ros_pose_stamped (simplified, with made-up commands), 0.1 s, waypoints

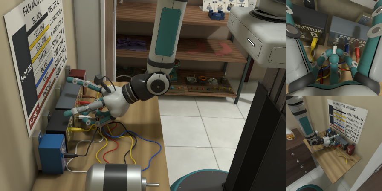R 630 175 48, 84 0 -55, -34 -78 -53, 86, tips 0 -119 127, 112 -36 129, 8 10 144, 12 -17 93, -12 -3 145. Base. Camera 492 847 556, -4 -85 -53, -100 1 7
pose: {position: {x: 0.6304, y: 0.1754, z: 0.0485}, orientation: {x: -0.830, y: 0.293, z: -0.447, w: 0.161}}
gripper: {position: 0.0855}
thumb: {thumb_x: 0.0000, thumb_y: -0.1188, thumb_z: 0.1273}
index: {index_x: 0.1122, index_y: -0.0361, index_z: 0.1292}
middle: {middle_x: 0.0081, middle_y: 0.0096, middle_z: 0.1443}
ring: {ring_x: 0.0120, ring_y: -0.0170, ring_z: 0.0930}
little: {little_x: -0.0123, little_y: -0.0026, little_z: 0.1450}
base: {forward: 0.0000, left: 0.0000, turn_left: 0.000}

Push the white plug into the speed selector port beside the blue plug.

pose: {position: {x: 0.6353, y: 0.1752, z: 0.0482}, orientation: {x: -0.830, y: 0.291, z: -0.448, w: 0.162}}
gripper: {position: 0.0813}
thumb: {thumb_x: 0.0000, thumb_y: -0.1189, thumb_z: 0.1271}
index: {index_x: 0.1122, index_y: -0.0360, index_z: 0.1292}
middle: {middle_x: 0.0035, middle_y: 0.0052, middle_z: 0.1411}
ring: {ring_x: 0.0128, ring_y: -0.0168, ring_z: 0.0939}
little: {little_x: -0.0064, little_y: -0.0008, little_z: 0.1420}
base: {forward: 0.0006, left: 0.0000, turn_left: -0.001}
